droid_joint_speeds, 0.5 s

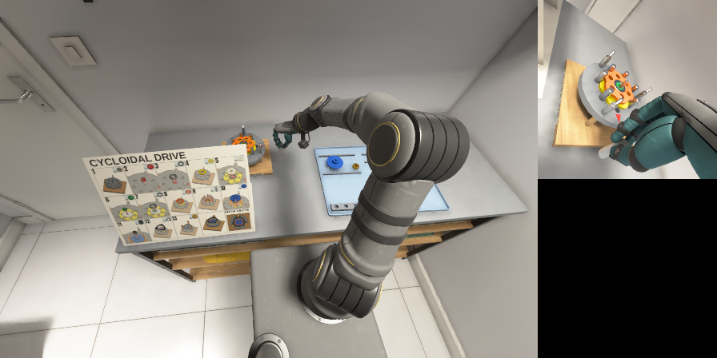R joints 32 22 30 108 38 36 -85, 507 55 142, 3 2 -100, 63 78 4, 3, tips 13 31 104, 20 44 105, 5 48 105. Torso joints 531. Base. Head -6 57. Camera 10 151 691, 55 -6 -83, -10 -99 0

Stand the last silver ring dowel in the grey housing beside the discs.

[-0.44, 0.36, -0.09, -0.60, -0.32, 0.12, 0.31, 1.00, 0.000, 0.000, 0.000, 0.000, 0.000, 0.000, 0.000, 0.000, 0.000, 0.000, 0.000, 0.000, 0.000, 0.00, 0.00]
